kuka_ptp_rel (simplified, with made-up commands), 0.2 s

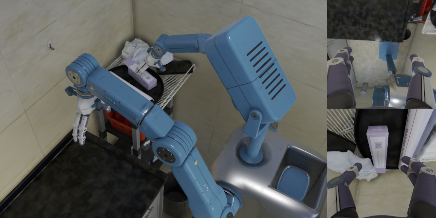R joints 139 15 75 -21 -36 -72, 724 -364 1177, 44 -13 -89, 27 96 0, 90, tips 0 -54 145, 12 53 146, -12 53 146. L joints 156 0 47 0 -108 90, 550 225 1465, 0 0 -100, 0 -100 0, 126, tips 0 75 145, 12 -74 147, -12 -74 147. Torso joints 833. Camera 24 720 2338, 32 -58 -75, -86 -51 3

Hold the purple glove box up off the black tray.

R: PTP_REL {A1 -2.45, A2 0.70, A3 -0.91, A4 -1.26, A5 3.01, A6 1.46}
R: GRIP(89.8)
L: PTP_REL {A1 0.15, A2 0.03, A3 0.19, A4 -0.02, A5 0.07, A6 -0.02}
